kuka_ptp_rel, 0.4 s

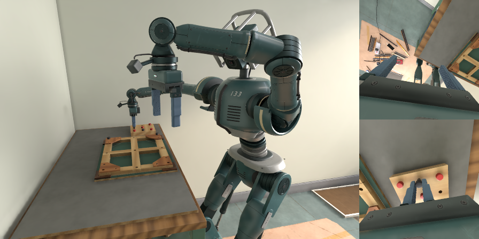R joints 65 89 -73 65 -87 83 -10, 337 -680 67, 0 0 -100, -26 -97 0, 16. L joints 137 29 -124 68 -51 99 -151, 511 234 366, 0 0 -100, 0 -100 0, 110. Torso joints 381. Base. Camera 752 777 529, -44 -85 -28, -88 47 -1

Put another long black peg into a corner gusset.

R: PTP_REL {A1 2.59, A2 0.07, A3 3.48, A4 4.36, A5 -2.64, A6 5.49, A7 4.48}
R: GRIP(0.4)
